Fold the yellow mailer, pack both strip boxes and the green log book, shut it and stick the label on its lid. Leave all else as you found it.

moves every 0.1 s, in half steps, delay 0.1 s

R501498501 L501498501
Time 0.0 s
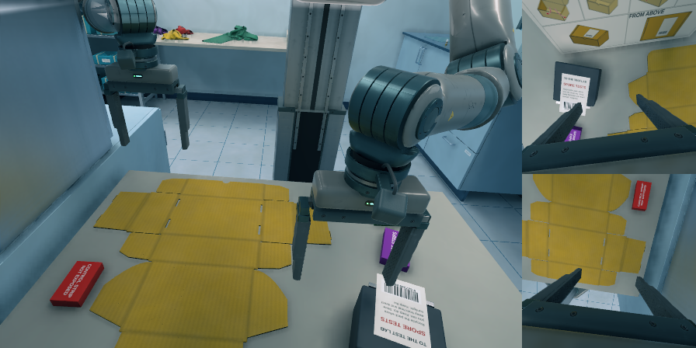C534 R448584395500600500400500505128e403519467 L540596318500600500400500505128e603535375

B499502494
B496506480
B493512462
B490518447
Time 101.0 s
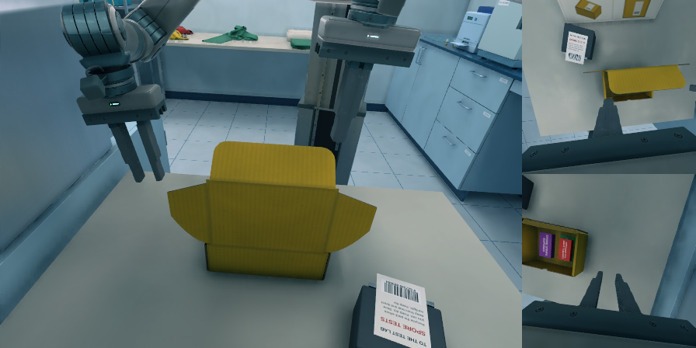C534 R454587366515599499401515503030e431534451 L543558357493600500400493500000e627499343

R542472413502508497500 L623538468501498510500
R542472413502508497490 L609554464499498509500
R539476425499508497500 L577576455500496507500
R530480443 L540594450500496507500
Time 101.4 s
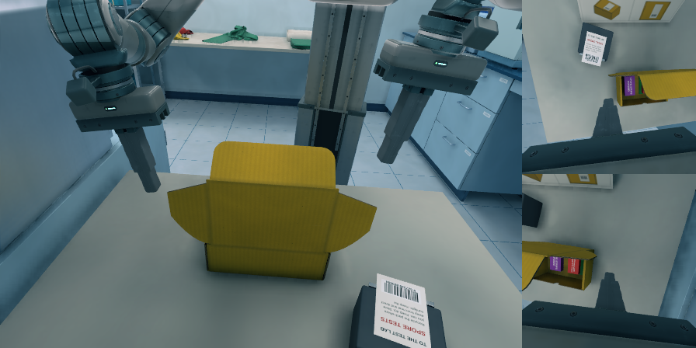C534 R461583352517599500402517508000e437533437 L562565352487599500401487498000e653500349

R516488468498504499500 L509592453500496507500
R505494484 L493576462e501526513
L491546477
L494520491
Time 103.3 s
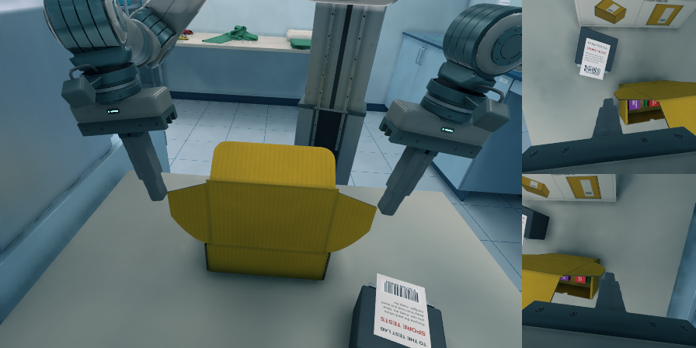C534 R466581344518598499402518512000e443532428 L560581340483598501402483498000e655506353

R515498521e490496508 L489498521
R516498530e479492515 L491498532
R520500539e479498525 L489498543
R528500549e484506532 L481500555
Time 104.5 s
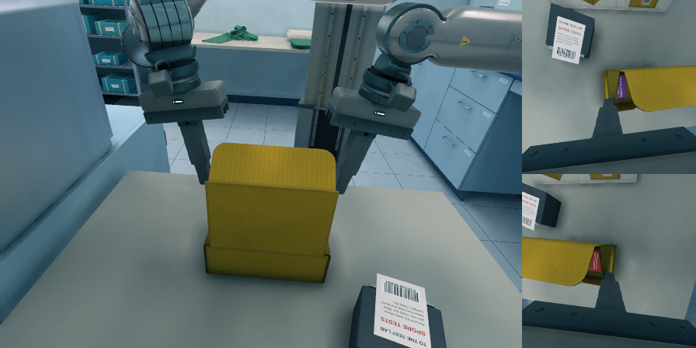C534 R485582359517599499402517512000e440535436 L543582356483599501401483499000e639513352

R444496497 L557494489
R418494487 L585494476e582474506
R410494477 L589494465
R421494471 L578494460
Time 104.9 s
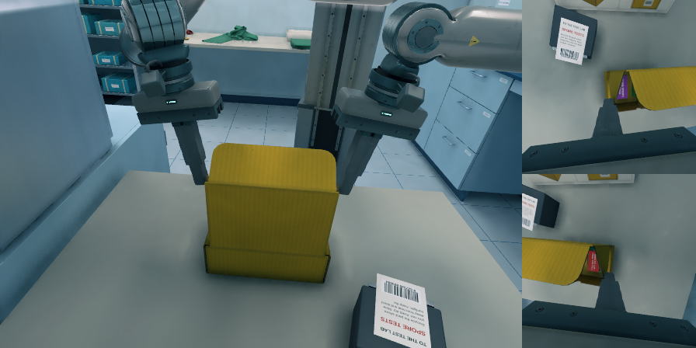C534 R479582358517598499402517512000e438534437 L548582354483599501401483498000e644512352

R434494467 L562496456
R465494451 L529496447
R493496441 L501498439
R508498451 L488498452
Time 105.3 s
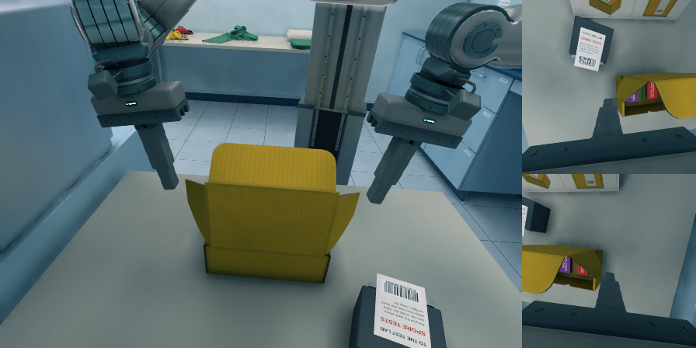C534 R468581352518598499402518512000e435530434 L559581347482598501402482499000e655508353

R507498471 L490498472
L495498492
hold
hold
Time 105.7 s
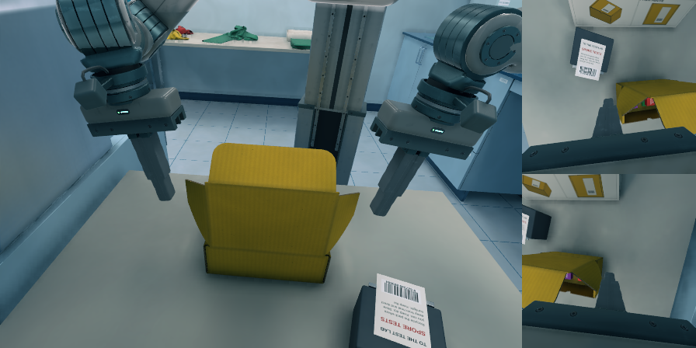C534 R469581345518598499402518512000e438528429 L557581340483598501402483499000e653507352

hold
R532500483500502500500 L464500486
R563500469 L431500474500502500500
R581500471500502500500 L414498478
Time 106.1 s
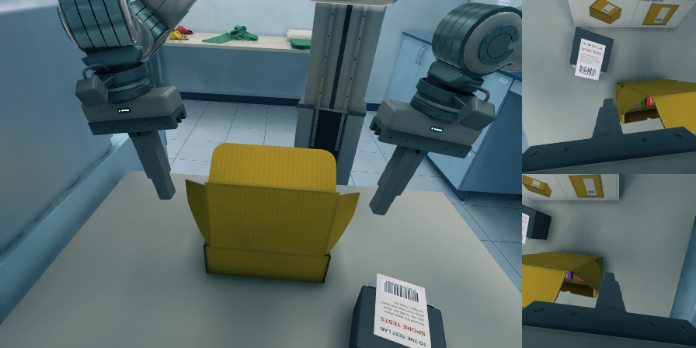C534 R469581345518598499402518513000e438528428 L556581340483598501402483499000e652507352

R571500486 L426498493
R558498499 L444496506e441502488
R547496504 L454496513
R538496503 L467496510
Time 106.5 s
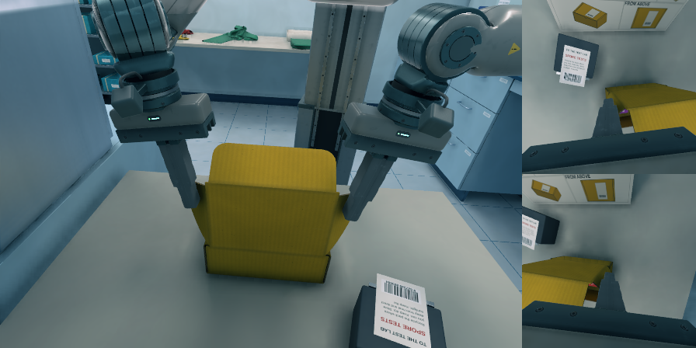C534 R481581341517599499402517514000e445530423 L544582337483599502401483499000e639508349

R525498502 L477498509
R517500511 L489500514
R516504523 L490502527
R517510547 L493510551
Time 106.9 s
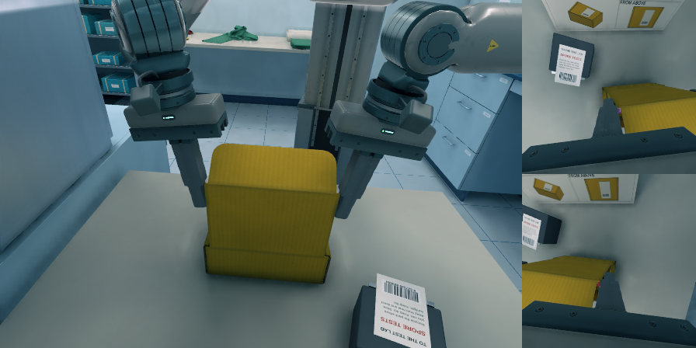C534 R484581342516599499402516514000e446531422 L541581338484599501401484499000e635508348

R519520567 L495520571
R521532578 L496532583
R523544579 L494542582
R522554573 L493552577
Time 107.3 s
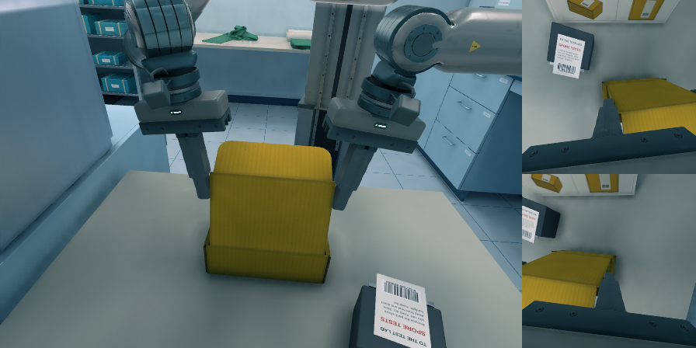C534 R484583351515599498402515514000e444534430 L542583346485599500401485499000e636511350

R521564566 L493562569e498542525
R521572556 L491570561
R517572547 L492570549
R507552533 L502550534
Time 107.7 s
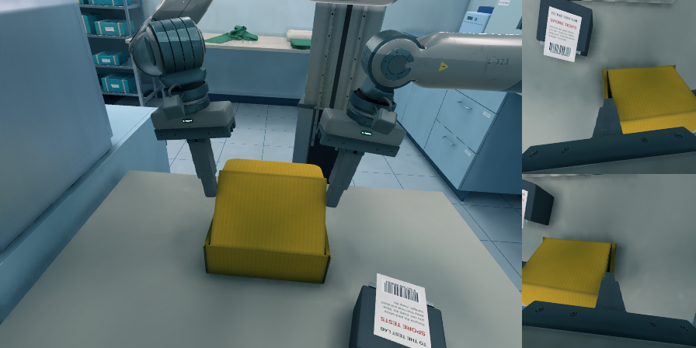C534 R485592362515599498402515514000e442539440 L542592357485599500401485499000e637518354

R492526519 L511522519501504506500
R468506505501498491500 L534490510499514502500
R444496490501500487500 L554470509497528498510
R438500455501498479500 L561452513492540495507
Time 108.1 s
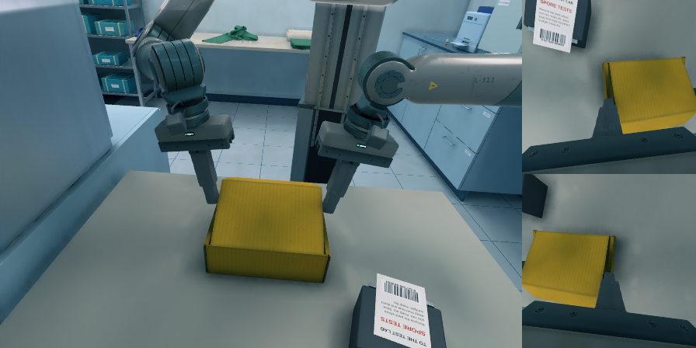C534 R484598365517598499402517513000e441541445 L544598361484599501401484501000e639521356

R445508419500498474500 L552438519491546492507
R466520387501498469500 L535428527491546492500e505446470
R481526375502498471500 L521424530491546492509
R506530377501498472500 L513424532491546492500
